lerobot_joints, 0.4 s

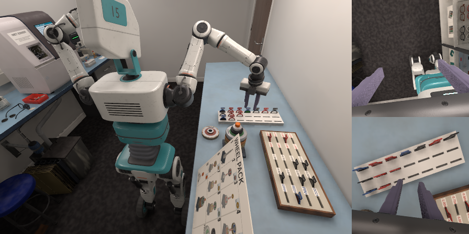R joints 134 9 98 114 64 62 90, 236 -583 136, 17 -6 -98, -44 -90 -2, 36. L joints 161 28 -118 84 149 -109 50, 335 163 433, 0 0 -100, 0 -100 0, 128. Torso joints 390. Base. Camera -566 -377 700, 75 22 -62, 20 -97 -11
{"right_j1.pos": 133.6, "right_j2.pos": 9.0, "right_j3.pos": 98.3, "right_j4.pos": 114.4, "right_j5.pos": 64.5, "right_j6.pos": 62.4, "right_j7.pos": 90.2, "right_grip.pos": 28, "left_j1.pos": 161.5, "left_j2.pos": 27.8, "left_j3.pos": -118.4, "left_j4.pos": 84.2, "left_j5.pos": 148.8, "left_j6.pos": -108.8, "left_j7.pos": 50.1, "left_grip.pos": 100, "t1.pos": 390.1, "forward.pos": 0.0, "left.pos": 0.0, "turn_left.pos": 0.0}

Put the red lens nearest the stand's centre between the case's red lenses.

{"right_j1.pos": 134.4, "right_j2.pos": 6.5, "right_j3.pos": 107.3, "right_j4.pos": 115.8, "right_j5.pos": 65.3, "right_j6.pos": 58.4, "right_j7.pos": 75.1, "right_grip.pos": 28, "left_j1.pos": 161.5, "left_j2.pos": 27.8, "left_j3.pos": -118.4, "left_j4.pos": 84.1, "left_j5.pos": 148.9, "left_j6.pos": -108.9, "left_j7.pos": 50.1, "left_grip.pos": 100, "t1.pos": 389.5, "forward.pos": -0.1, "left.pos": -0.1, "turn_left.pos": 0.0}
